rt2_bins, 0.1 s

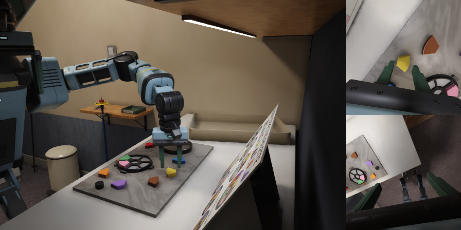R 463 27 1120, 0 0 -100, 0 -100 0, 110. L 569 420 833, 1 0 -100, -77 -64 -1, 44. Base. Camera 1040 -140 1200, -61 75 -26, 78 63 -1

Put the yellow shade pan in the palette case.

0 128 128 128 128 128 128 0 128 128 125 128 128 128 154 128 128 128
